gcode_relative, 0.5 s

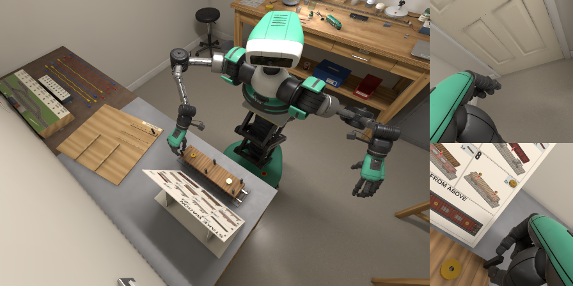R 569 -159 959, 5 3 -100, 100 1 5, 9, tips 15 30 124, 16 64 126, 7 44 72, -10 41 64, -22 40 58. L 240 539 1029, 0 0 -100, -90 -43 1, 96, tips 15 12 123, 21 -106 124, 4 -106 125, -13 -107 122, -28 -104 102. Base. Camera 824 348 1826, -39 -39 -84, -65 76 -5

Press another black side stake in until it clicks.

T1 G91 G1 X-0.9 Y-0.2 Z19.9 A-1.4 B2.3 C0.0 S9.3
T1 M100 (middle) -0.2 0.3 2.5
T1 M100 (ring) 0.0 -0.8 1.7
T1 M100 (little) 0.0 -1.1 1.2
